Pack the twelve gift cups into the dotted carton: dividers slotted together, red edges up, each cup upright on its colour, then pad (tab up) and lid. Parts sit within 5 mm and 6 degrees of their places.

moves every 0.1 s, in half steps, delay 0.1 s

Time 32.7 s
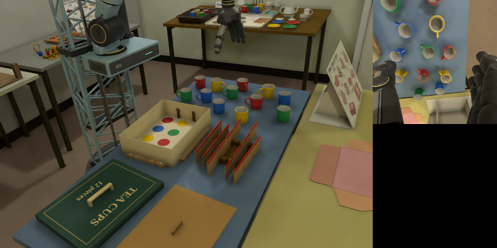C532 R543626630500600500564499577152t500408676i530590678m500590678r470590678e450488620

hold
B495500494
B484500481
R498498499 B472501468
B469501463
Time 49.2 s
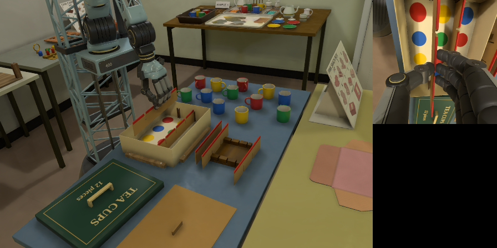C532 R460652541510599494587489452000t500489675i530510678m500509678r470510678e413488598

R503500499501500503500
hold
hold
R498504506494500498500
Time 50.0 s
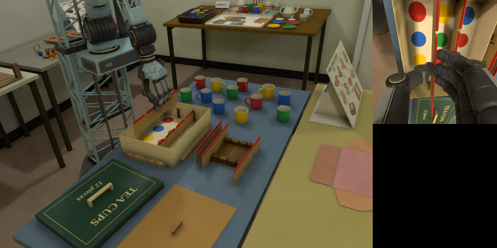C532 R461655542510599490587486453000t500489675i530510678m500509678r470510678e416488599

R502510505
R501508503503500497500
R501512498506500496500
R498520495506500496500
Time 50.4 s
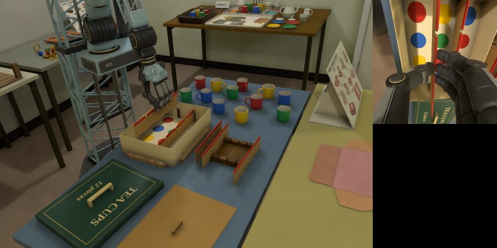C532 R461657543511599492587486453000t500489675i530510677m500509678r470510678e415489596

R499524497
R498530499
R498536499
R501538498
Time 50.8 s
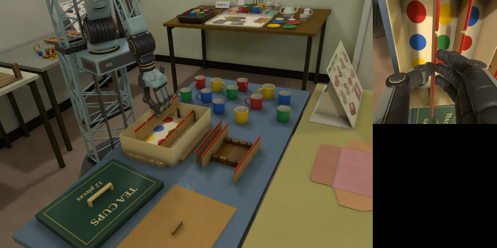C532 R460663542512599493587486452000t500489675i530509678m500509678r470510678e416493590

R500540500
R500534500500500500500
R498530499
R500526500
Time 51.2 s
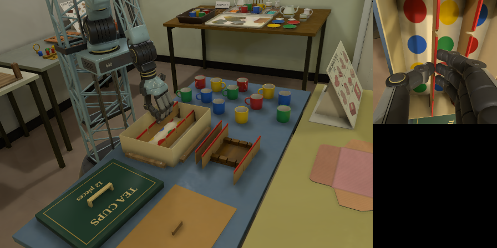C532 R460671542512599493587486452000t500489675i530509678m500509678r470510678e420497584

R500528500m500491496r500491496
R500522500
R500516500
R499508502
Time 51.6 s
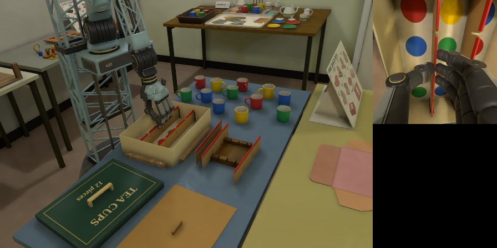C532 R460676542512599493587486452000t500489675i530510678m500509678r470509678e422500580

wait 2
R500500500t500508497i500496498m500495498r500496498
R500498500t500499500i500499500m500499500r500499500
Ri500501500m500501500r500501500
R500498500
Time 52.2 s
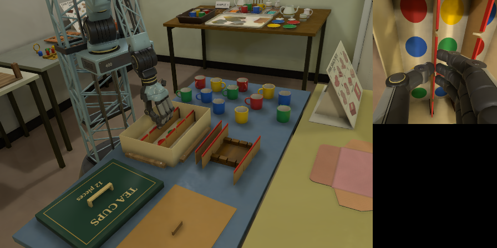C532 R460676542512599493587486452000t500487676i530510678m500510678r470510678e422500580

R500496500t500500499i500501500m500501500r500501500
R500494500t500499500i500501500m500501500r500501500
R500486500t500495500i500505500m500505500r500505500
R503474499t500492500i500507500m500508500r500507500
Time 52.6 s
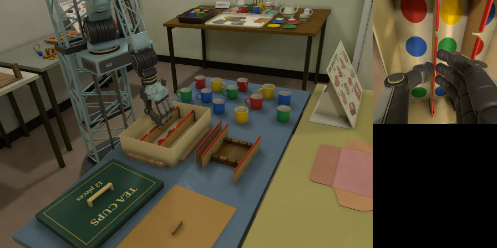C532 R460675542512599493587486452003t500486676i530512678m500512678r470512678e421499581

R507448498
R518430496t500496500i500504500m500504500r500504500
R546438489
R575460480501500503500
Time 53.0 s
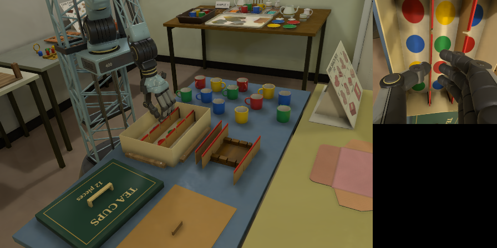C532 R463663542512599493587486452016t500479676i530518678m500519678r470518678e419493590

R594480474
R598492473501500503500
R596498474
R598500473502500501500
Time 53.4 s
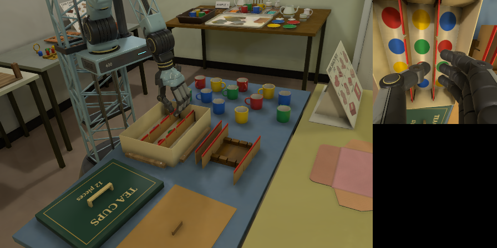C532 R483659536510599494587488452017t500479676i530519678m500519678r470519678e430498590

R598500475
R596502474500500500500
R596506474
R593510475500500500500
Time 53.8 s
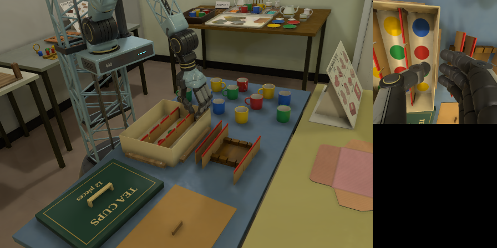C532 R504660531509599495587489452017t500479676i530519678m500519678r470519678e442506586

R577522480
R558528484
R530520492
hold
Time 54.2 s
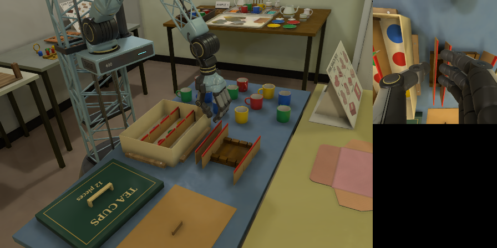C532 R520664527509600496587490452017t500479676i530519678m500519678r470519678e451514583

R498498499
hold
R499502497t500501500i500499500m500498500r500499500
R488510481m500499500
